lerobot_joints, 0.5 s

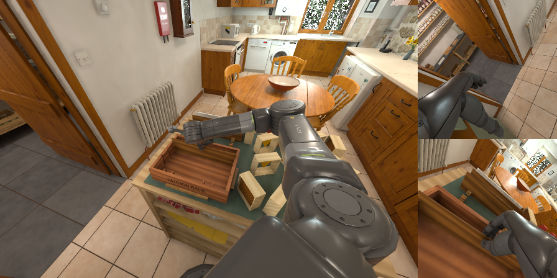R joints 80 57 -97 107 41 -92 113, 478 -362 99, 4 -5 -100, 53 -85 7, 0, tips 15 41 124, 23 55 126, 6 55 125, -10 40 59, -21 39 55. L joints -15 128 37 75 118 -77 9, 459 429 531, 0 0 -100, -100 0 0, 96, tips 15 12 123, 21 -106 124, 4 -106 125, -13 -107 122, -28 -104 102. Torso joints 366. Base. Head -40 41. Camera 58 -53 615, 57 -48 -66, -64 -77 0
{"right_j1.pos": 79.7, "right_j2.pos": 57.3, "right_j3.pos": -96.7, "right_j4.pos": 107.0, "right_j5.pos": 41.5, "right_j6.pos": -91.8, "right_j7.pos": 113.5, "right_grip.pos": 0, "right_thumb_x.pos": 15.0, "right_thumb_y.pos": 40.7, "right_thumb_z.pos": 124.4, "right_index_x.pos": 23.5, "right_index_y.pos": 54.9, "right_index_z.pos": 125.5, "right_middle_x.pos": 5.8, "right_middle_y.pos": 54.8, "right_middle_z.pos": 125.2, "right_ring_x.pos": -9.7, "right_ring_y.pos": 39.7, "right_ring_z.pos": 59.3, "right_little_x.pos": -20.9, "right_little_y.pos": 39.4, "right_little_z.pos": 55.3, "left_j1.pos": -14.7, "left_j2.pos": 128.1, "left_j3.pos": 36.8, "left_j4.pos": 75.0, "left_j5.pos": 118.1, "left_j6.pos": -76.8, "left_j7.pos": 9.1, "left_grip.pos": 100, "left_thumb_x.pos": 15.0, "left_thumb_y.pos": 12.0, "left_thumb_z.pos": 123.1, "left_index_x.pos": 21.1, "left_index_y.pos": -105.7, "left_index_z.pos": 124.2, "left_middle_x.pos": 4.0, "left_middle_y.pos": -106.2, "left_middle_z.pos": 125.3, "left_ring_x.pos": -12.6, "left_ring_y.pos": -106.9, "left_ring_z.pos": 121.5, "left_little_x.pos": -28.1, "left_little_y.pos": -104.4, "left_little_z.pos": 102.2, "t1.pos": 365.6, "forward.pos": 0.0, "left.pos": 0.0, "turn_left.pos": 0.0, "pan.pos": -39.7, "tilt.pos": 41.4}

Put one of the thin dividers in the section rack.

{"right_j1.pos": 79.5, "right_j2.pos": 57.2, "right_j3.pos": -96.7, "right_j4.pos": 106.9, "right_j5.pos": 41.3, "right_j6.pos": -91.7, "right_j7.pos": 113.6, "right_grip.pos": 0, "right_thumb_x.pos": 16.1, "right_thumb_y.pos": 46.7, "right_thumb_z.pos": 122.6, "right_index_x.pos": 22.9, "right_index_y.pos": 51.6, "right_index_z.pos": 124.0, "right_middle_x.pos": 6.0, "right_middle_y.pos": 51.3, "right_middle_z.pos": 123.6, "right_ring_x.pos": -9.8, "right_ring_y.pos": 39.8, "right_ring_z.pos": 58.7, "right_little_x.pos": -20.6, "right_little_y.pos": 39.1, "right_little_z.pos": 55.3, "left_j1.pos": -14.7, "left_j2.pos": 128.1, "left_j3.pos": 36.8, "left_j4.pos": 75.0, "left_j5.pos": 118.1, "left_j6.pos": -76.8, "left_j7.pos": 9.2, "left_grip.pos": 100, "left_thumb_x.pos": 15.0, "left_thumb_y.pos": 12.0, "left_thumb_z.pos": 123.1, "left_index_x.pos": 21.1, "left_index_y.pos": -105.7, "left_index_z.pos": 124.2, "left_middle_x.pos": 4.0, "left_middle_y.pos": -106.2, "left_middle_z.pos": 125.3, "left_ring_x.pos": -12.6, "left_ring_y.pos": -106.9, "left_ring_z.pos": 121.5, "left_little_x.pos": -28.2, "left_little_y.pos": -104.4, "left_little_z.pos": 102.2, "t1.pos": 365.6, "forward.pos": 0.0, "left.pos": 0.0, "turn_left.pos": 0.0, "pan.pos": -39.7, "tilt.pos": 41.3}
